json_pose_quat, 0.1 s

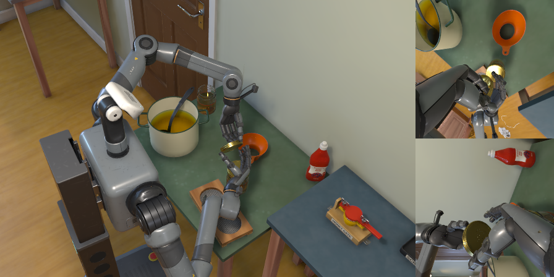R 485 4 235, 8 89 45, 94 8 -33, 96, tips 17 -13 122, 29 106 123, 6 107 124, -18 107 121. L 512 20 281, -11 -86 -50, 22 -51 83, 0, tips 17 -39 123, 24 -58 124, 6 -51 124, -13 -52 121. Base. Camera -177 -966 1644, 32 57 -75, 88 -48 1
{"right": {"position": [0.485, 0.004, 0.235], "rotation": [0.681, -0.447, -0.275, -0.511], "gripper": 0.096, "thumb": [0.017, -0.013, 0.122], "index": [0.029, 0.106, 0.123], "middle": [0.006, 0.107, 0.124], "ring": [-0.018, 0.107, 0.121]}, "left": {"position": [0.512, 0.020, 0.281], "rotation": [0.488, 0.864, 0.070, -0.105], "gripper": 0.000, "thumb": [0.017, -0.039, 0.123], "index": [0.024, -0.058, 0.124], "middle": [0.006, -0.051, 0.124], "ring": [-0.013, -0.052, 0.121]}, "base": [0.000, 0.000, 0.000]}

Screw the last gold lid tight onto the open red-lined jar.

{"right": {"position": [0.485, 0.013, 0.239], "rotation": [0.696, -0.452, -0.263, -0.493], "index": [0.029, 0.107, 0.123]}, "left": {"thumb": [0.018, -0.054, 0.117], "index": [0.024, -0.048, 0.121], "middle": [0.006, -0.048, 0.122], "ring": [-0.013, -0.049, 0.120]}}
